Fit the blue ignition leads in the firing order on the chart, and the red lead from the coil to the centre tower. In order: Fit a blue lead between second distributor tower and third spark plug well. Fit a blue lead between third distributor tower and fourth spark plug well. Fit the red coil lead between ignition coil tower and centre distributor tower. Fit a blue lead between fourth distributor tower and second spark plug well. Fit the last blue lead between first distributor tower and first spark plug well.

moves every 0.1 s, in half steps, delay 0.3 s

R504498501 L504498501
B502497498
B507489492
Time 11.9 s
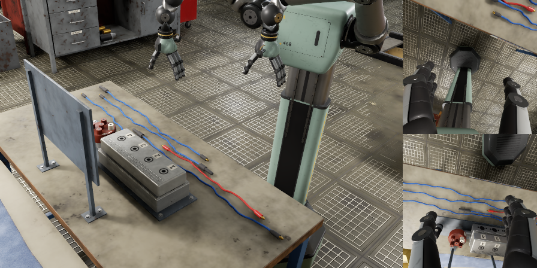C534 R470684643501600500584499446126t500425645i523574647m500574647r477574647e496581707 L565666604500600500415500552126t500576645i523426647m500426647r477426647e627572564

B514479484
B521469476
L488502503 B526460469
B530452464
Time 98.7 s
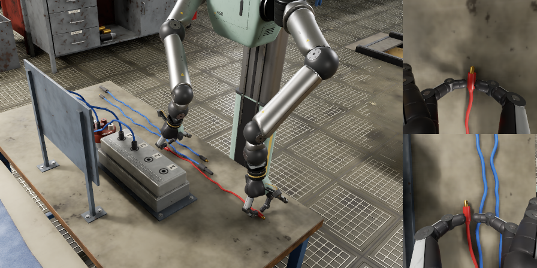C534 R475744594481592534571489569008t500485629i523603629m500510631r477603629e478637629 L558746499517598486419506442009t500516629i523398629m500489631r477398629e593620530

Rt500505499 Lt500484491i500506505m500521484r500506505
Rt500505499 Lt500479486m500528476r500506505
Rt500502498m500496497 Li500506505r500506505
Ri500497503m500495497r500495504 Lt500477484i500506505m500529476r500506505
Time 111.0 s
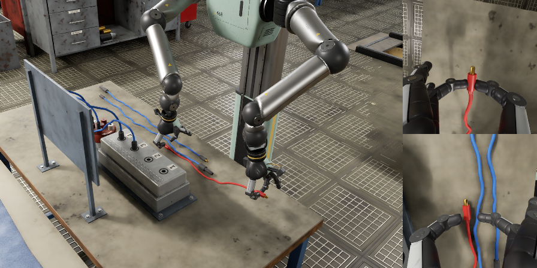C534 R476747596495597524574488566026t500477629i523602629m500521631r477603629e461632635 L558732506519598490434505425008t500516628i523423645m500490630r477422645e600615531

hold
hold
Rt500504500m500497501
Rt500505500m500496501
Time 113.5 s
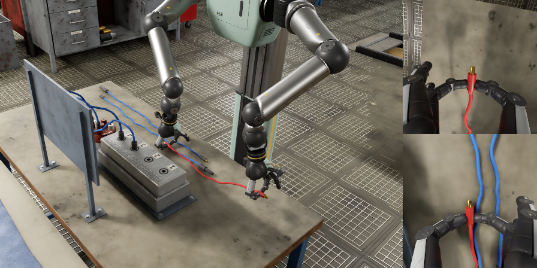C534 R476745596494597523574489566008t500487629i523589639m500513630r477589639e460630635 L558732506519598490434505425008t500516628i523423645m500490630r477422645e600615531

R509456492t500518487i500497501m500473480r500495503
R507470495
R503486500t500518486i500496502m500472478r500496502
hold
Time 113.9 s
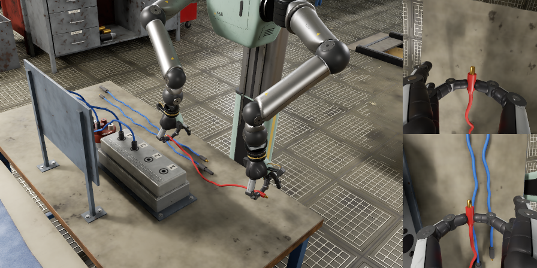C534 R478734594494597523574489566008t500487629i523585642m500513630r477584642e459623634 L558732506519598490434505425008t500516628i523423645m500490630r477422645e600615531

Rt500519485i500496502m500471477
hold
hold
Rr500498501
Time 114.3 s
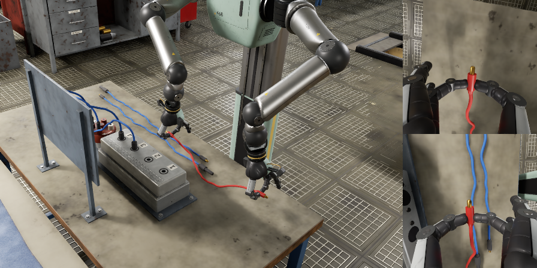C534 R479732593494597523574488566008t500487629i523580644m500513630r477579644e459623634 L558732506519598490434505425008t500516628i523423645m500490630r477422645e600615531

R503500503
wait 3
R487486515498502499500e485484505 L487486512
R472474526497504500500e466466518 L471474525500498503500
R457464537496506502500e452456527 L456462536500494503500
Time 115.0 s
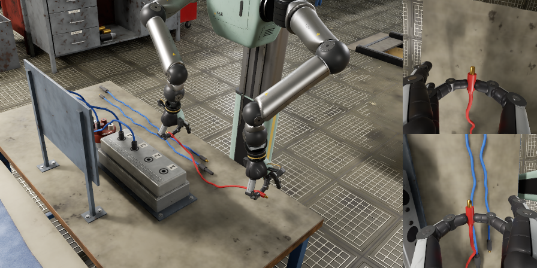C534 R479732593494597523574488566008t500487629i523578645m500513630r477578645e459623634 L558732506519598490434505425008t500516628i523423645m500490630r477422645e600615531

R451458545496508499500e443456538 L449456543500492503500
R441448552496512499500 L438448550500492503500t500491495m500513493
R436442555494512500500 L433444553500492503500
R430440559494512500500e441436565 L430440556502492504500e451480492
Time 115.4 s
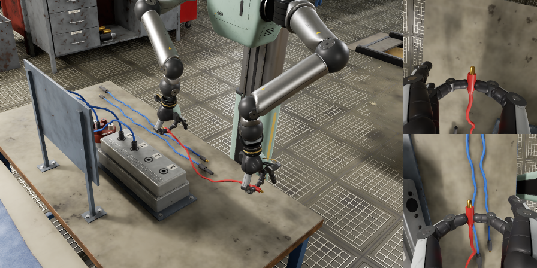C534 R472727598494597522577490564008t500487629i523578645m500513630r477578645e448614641 L551726511518598491436504424008t500516628i523423645m500490630r477422645e597613530

R432440560494514500500e449430567 L429440557502490504500m500513492e441460491
R431440561496514502500 L429440557502490504500t500490494m500515491
R431440561496512502500 L429440557502492504500
R431440561496512502500 L429442557503492503500m500514491e424436505
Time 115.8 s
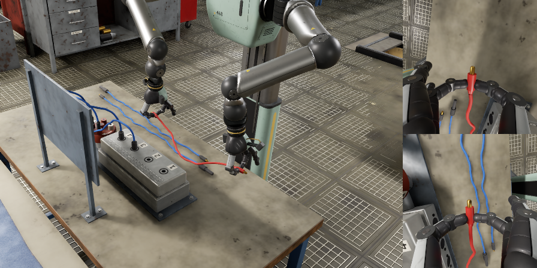C534 R458714610496598518582493557008t500487629i523578645m500513630r477578645e435601656 L536714523515598492440503420008t500516628i523423645m500490631r477422645e588607529

R429438560494514500500 L429440557502490504500t500491495m500513492e419416511
R429440560494514500500 L427436556500490503500m500515491e426434515
R431442561496512502500 L429442557500490503500t500488493m500518488e426446521
R429444557496512502500 L426444555502490504500t500489493m500517489r500501500e429454523
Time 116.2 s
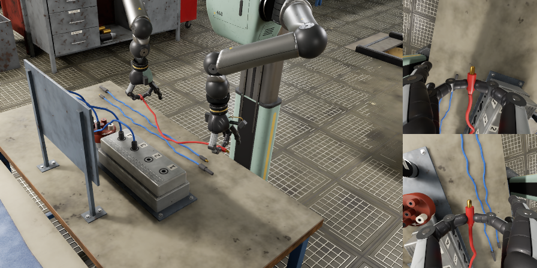C534 R443702623497599515588496548008t500487629i523578645m500513630r477578645e426591677 L520702535513599494446502416008t500516628i523423645m500490630r477422645e574595530

R427446553494514500500 L424446551503490505500t500490494i500501500m500515491e436466524
R423448549492518501500 L417450547503488508500t500492495m500514492e434462530
R418456545492518501500 L415456543502484510500i500499500e434466533
R413460539490520499500 L409460537502482510500i500499500r500499500
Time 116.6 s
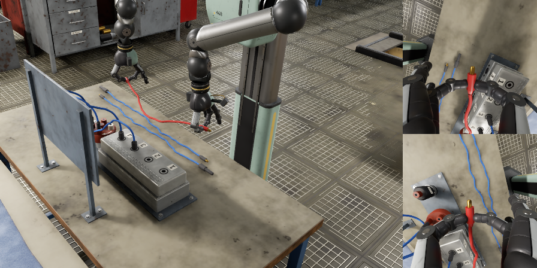C534 R427689635497599511592498539008t500487629i523578645m500513630r477578645e423584697 L504689547510599495453501412008t500516628i523423645m500490630r477423646e559585534

R411466532487520499500 L407466533504482511500
R408472526486522501500 L401474528502480513500
R409478519486524501500 L401480522502478515500
R407484512486524501500e501504508 L399486518504476517500t500491495m500515491
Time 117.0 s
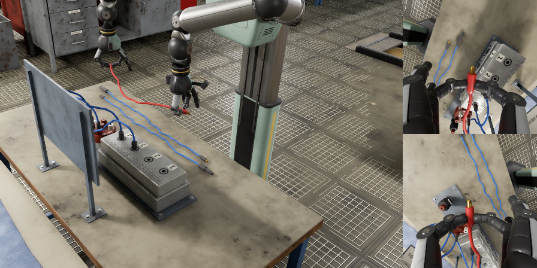C534 R408680644499600503597500526008t500487629i523578645m500513630r477578645e423583712 L484680556504600498464499407008t500516628i523422645m500490630r477423645e547580541

R413490506484522500500e497512500 L404490512502476515500
R446492504492514501500e495516496 L442494505501486511500
R486496504497506500500e497508495 Lt500489493m500518488
R506496500 Lm500517489r500501500
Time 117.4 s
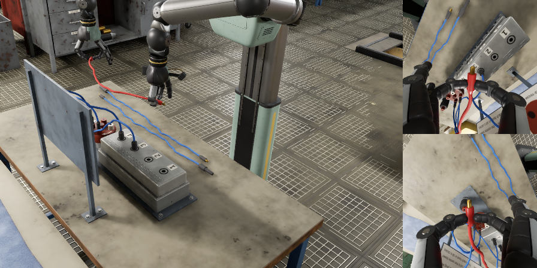C534 R387676648499600493600502508008t500487629i523578645m500513630r477578645e423585717 L461676561494600500481499402008t500516628i523422645m500490630r477422646e534582548

Lt500492495i500501500m500514492
hold
L502498501
R501500498 L500500500i500499500r500499500
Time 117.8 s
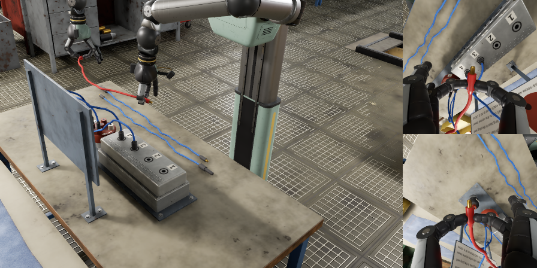C534 R382676648499599490600501504008t500487629i523578645m500513630r477578645e423586717 L456676562491600500485498401008t500516628i523423645m500490630r477423646e534582548

R505500497
hold
R506496500
hold
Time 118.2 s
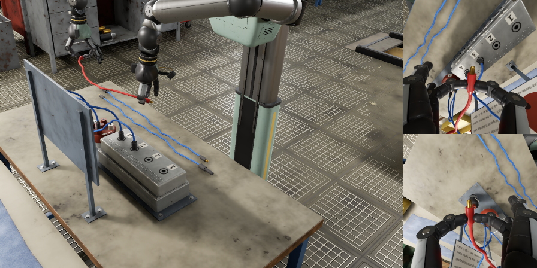C534 R382676648499599490600502504008t500487629i523578645m500513630r477578645e423586717 L456676561490600500484498401008t500516628i523423645m500490630r477423645e534582548

hold
R465496504493510499500 L458498509501488508500
R428496506486522501500 L415500516501478517500
R423502510483524501500 L404508528502474523500
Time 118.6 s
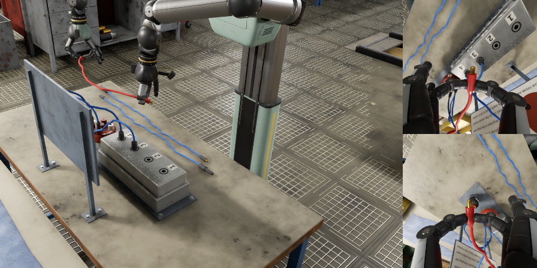C534 R383676648499599490600502504008t500487629i523578645m500513630r477578645e423586717 L456676561490600500485498401008t500516628i523422645m500490631r477422646e534582548

R441510513484520500500 L415516537499474526500t500490494m500517489
R467510514486518501500 L435524544498476530500t500488493m500520486e478528513
R491512513487514502500 L454530550495478533500t500486492m500522484e486530507
R508512515488512505500 L468534555494478534500t500484490m500524481
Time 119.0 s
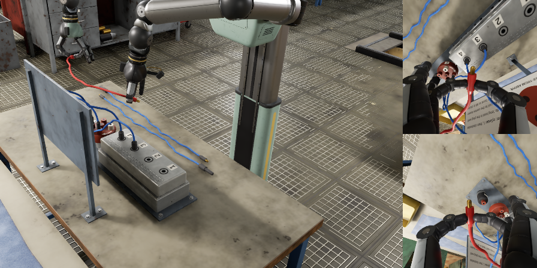C534 R369677649497598481599501490008t500487629i523578645m500513630r477578645e422589717 L439677565478598498500498400008t500516628i523422645m500490631r477422646e525588553

R515518516489510504500 L474538557492480533500t500483489m500527479
R515522516490510502500 L473542559492480533500t500482488m500528477
R512522516490510502500 L472544560492480533500
R514522517489508504500 L471546557492480533500
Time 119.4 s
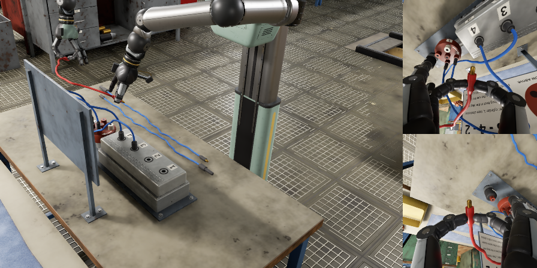C534 R367680652493596472598501479008t500487629i523578645m500513630r477578645e423594727 L428684576457590489518496402007t500515628i523422645m500490630r477422646e522595555

R515522516489508504500 L473544559492482533500
R517518514492508503500 L475540553492484533500e465554546
R515514513493506502500 L477538541491486535500e469552550
R512510508493506502500 L482534527491490532500e474540541
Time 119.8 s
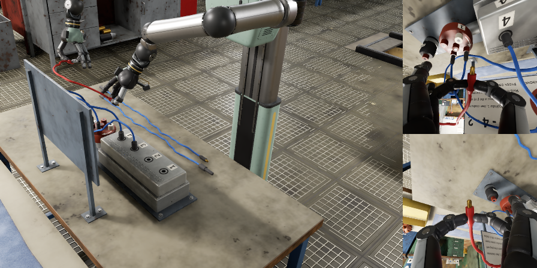C534 R369686655489593466596501473008t500487629i523578645m500513630r477578645e426598736 L420694588440577477533497406007t500515628i523422645m500490630r477422646e515607562

R509506505 L488528511489494528500
R506502502 L490520499489498525500t500484490m500526480
L493518496490500523500t500484489m500527479
R506500500499502502500 L492514493490500523500i500501500m500526480
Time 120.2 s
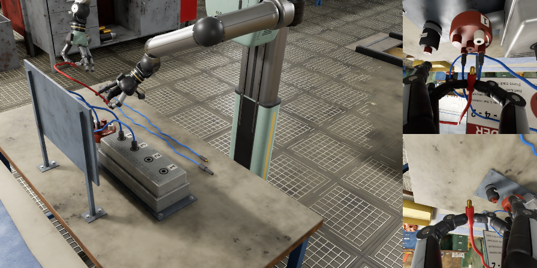C534 R371689657486591461595501468008t500487629i523578645m500513630r477578645e428600741 L414701596427559466542500409007t500515628i523422645m500490630r477422646e510615570

R506500502 L492514493490500521500t500487492i500503501m500522484r500502500e488518526
R505500504 L494514495490500521500t500491495i500505502m500517489r500503501e492528525
R504500501 L494516495490500521500t500493496i500502501m500514492e493532526
R504500501 L494516495490500521500t500491495i500499500m500515490e492532530
